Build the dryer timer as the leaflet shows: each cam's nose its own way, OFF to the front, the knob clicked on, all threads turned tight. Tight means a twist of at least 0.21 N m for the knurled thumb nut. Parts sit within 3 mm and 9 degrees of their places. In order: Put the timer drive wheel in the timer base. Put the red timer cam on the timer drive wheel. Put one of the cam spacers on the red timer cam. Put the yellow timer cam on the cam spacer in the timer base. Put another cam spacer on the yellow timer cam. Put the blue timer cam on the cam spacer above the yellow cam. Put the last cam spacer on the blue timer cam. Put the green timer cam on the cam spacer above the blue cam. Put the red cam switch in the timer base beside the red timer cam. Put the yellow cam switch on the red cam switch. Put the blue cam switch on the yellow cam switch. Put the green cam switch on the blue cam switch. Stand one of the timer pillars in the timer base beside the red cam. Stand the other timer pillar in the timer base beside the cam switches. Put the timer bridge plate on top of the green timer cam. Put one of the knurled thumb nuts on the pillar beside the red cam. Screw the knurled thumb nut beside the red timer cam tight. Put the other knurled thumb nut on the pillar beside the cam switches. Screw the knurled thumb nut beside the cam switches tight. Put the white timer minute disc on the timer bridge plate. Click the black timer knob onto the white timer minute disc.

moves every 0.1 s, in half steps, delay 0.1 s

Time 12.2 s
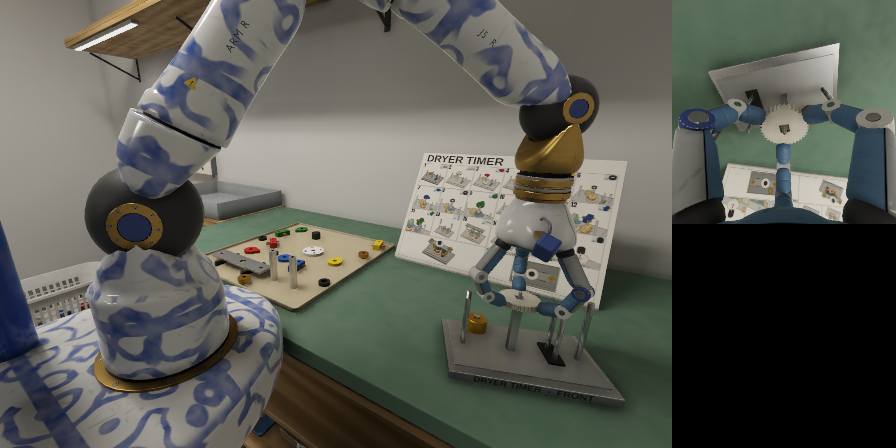C516 R563557346500600501443499582046t500470632i527515632m472515633e494451346

hold
R500502500t500501500
R500512500
R500526500i497499499
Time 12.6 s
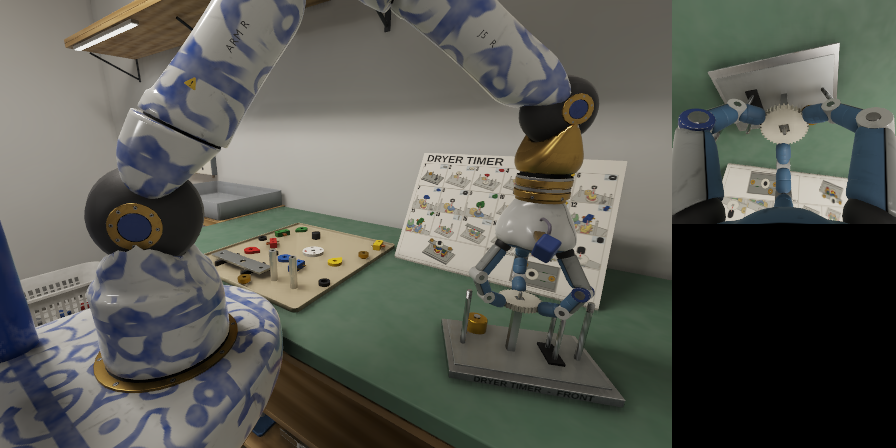C516 R563557346500600501443499582046t500469632i528514632m472515633e494451346

R500546500
R500560500
R500562500
R500556500
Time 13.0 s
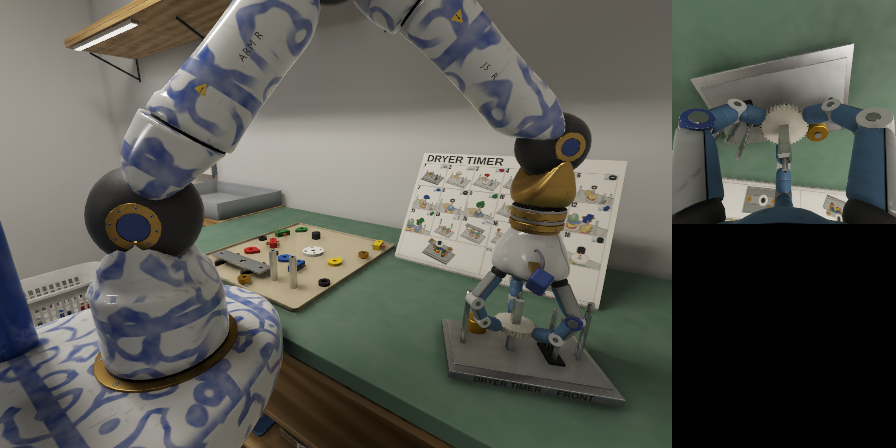C516 R563570346500600501443499582046t500469632i527515632m472515633e500455347

R500540500
R500522500i498499499
R500510498t500501500i499500500m501500500
Rt500499501i501500500m499500500
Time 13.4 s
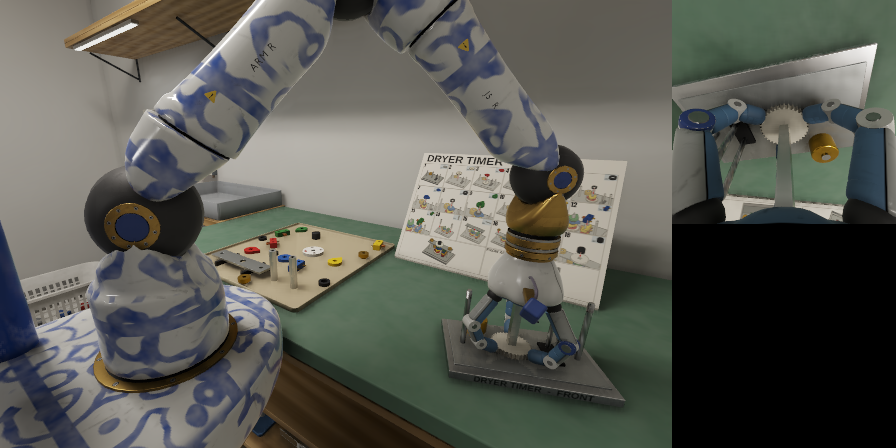C516 R563575346500600501443499582046t500469633i527515632m472515633e503458347

R500506500i501501501m499501500
Rt500498502i502501502m498501501
Rt500498503i502501503m498501502
Rt500498502m498501503
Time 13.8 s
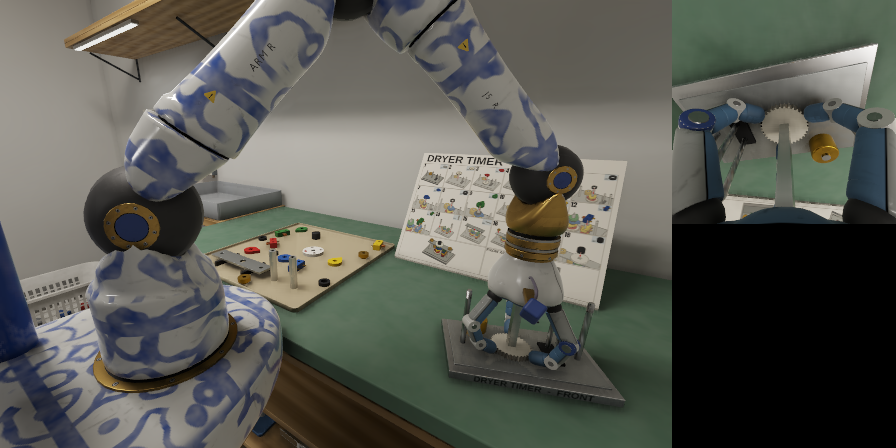C516 R563575346500600501443499582050t500468635i529515634m470516635e503458347

Ri501501502m498501502
Ri502502502
R500504500t500498500
R500502500i502502503m498501502
Ri503502503m498502502
R500502500
Ri503503502
Ri504503502
R498500500t500500501
